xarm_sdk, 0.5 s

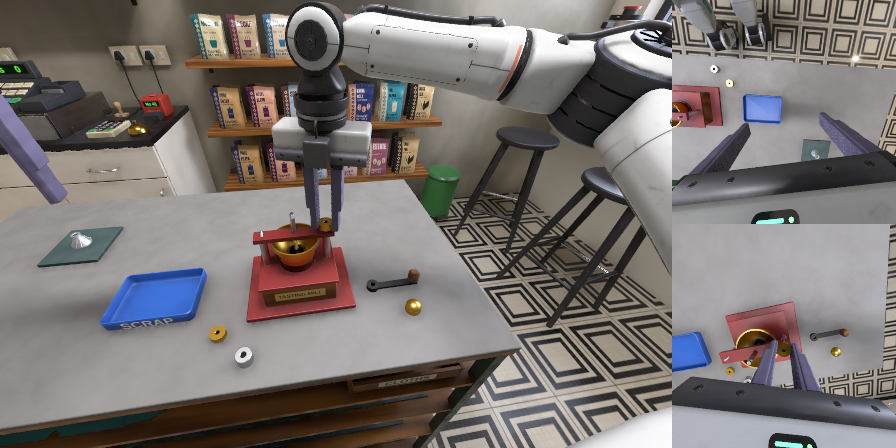R 490 -136 154, 0 0 -100, -52 -86 0, 25. L 530 271 264, 0 0 -100, 0 100 0, 128. Base. Camera 151 -30 433, 73 -27 -63, -35 -94 0
right.set_servo_cartesian([489.9, -136.5, 154.4, 179.9, -0.3, -31.1])
right.set_gripper_position(163)
left.set_servo_cartesian([530.2, 270.5, 264.1, -180.0, -0.1, -179.9])
left.set_gripper_position(850)
base.move(0.0, 0.0, 0.0)

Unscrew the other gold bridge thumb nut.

right.set_servo_cartesian([489.0, -135.8, 155.5, 180.0, 0.1, 17.3])
right.set_gripper_position(229)
left.set_servo_cartesian([529.7, 270.4, 264.4, -180.0, 0.0, -179.9])
base.move(-0.2, 0.0, 0.0)
